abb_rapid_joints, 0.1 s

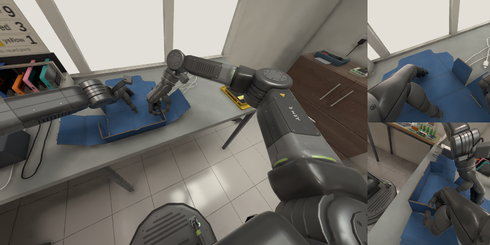R joints 103 35 -93 76 126 -74 -48, 534 -119 37, -27 -4 -96, 3 100 -5, 0, tips 20 37 106, 20 51 108, 6 46 62, -10 43 56, -22 42 51. L joints 105 20 -105 81 56 -40 89, 670 -24 18, 7 -42 -90, -100 0 -7, 96, tips 17 12 123, 21 -106 124, 4 -106 125, -12 -110 121, -28 -104 102. Torso joints 141. Base. Head -24 40. Camera 183 -35 447, 53 -31 -79, -40 -91 9
T_ROB_R: MoveAbsJ [103.0,35.4,-93.3,75.8,126.3,-74.4,-48.2], vmax, fine, tool0;
T_ROB_R: g_MoveTo 0.0;
T_ROB_R: Set_thumb [19.6,36.5,105.6];
T_ROB_R: Set_index [19.7,50.7,107.5];
T_ROB_R: Set_middle [5.9,45.6,62.0];
T_ROB_R: Set_ring [-10.1,43.3,55.7];
T_ROB_R: Set_little [-21.8,41.7,51.1];
T_ROB_L: MoveAbsJ [105.4,20.0,-105.2,81.0,56.3,-40.3,89.2], vmax, fine, tool0;
T_ROB_L: g_MoveTo 96.0;
T_ROB_L: Set_thumb [16.9,12.2,122.7];
T_ROB_L: Set_index [21.2,-105.9,124.1];
T_ROB_L: Set_middle [4.0,-106.3,125.3];
T_ROB_L: Set_ring [-12.4,-109.9,120.6];
T_ROB_L: Set_little [-28.2,-104.2,102.0];
Set_torso [141.2];
Set_base [0.0,0.0,0.0];
Set_head [-24.1,40.1];

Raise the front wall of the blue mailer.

T_ROB_R: MoveAbsJ [102.3,33.8,-93.2,72.6,127.0,-75.8,-48.8], vmax, fine, tool0;
T_ROB_R: Set_thumb [18.8,46.9,100.8];
T_ROB_R: Set_index [21.3,41.3,101.1];
T_ROB_R: Set_middle [6.1,45.4,62.1];
T_ROB_R: Set_ring [-10.2,43.6,55.4];
T_ROB_R: Set_little [-21.2,40.9,51.9];
T_ROB_L: MoveAbsJ [104.8,19.9,-105.5,80.5,57.9,-39.8,88.2], vmax, fine, tool0;
T_ROB_L: g_MoveTo 95.7;
T_ROB_L: Set_thumb [12.6,12.3,122.3];
T_ROB_L: Set_index [21.3,-105.9,124.2];
T_ROB_L: Set_middle [3.9,-106.3,125.3];
T_ROB_L: Set_ring [-16.3,-100.6,122.8];
T_ROB_L: Set_little [-28.1,-104.3,101.9];
Set_torso [140.2];
Set_base [-0.1,0.0,0.0];
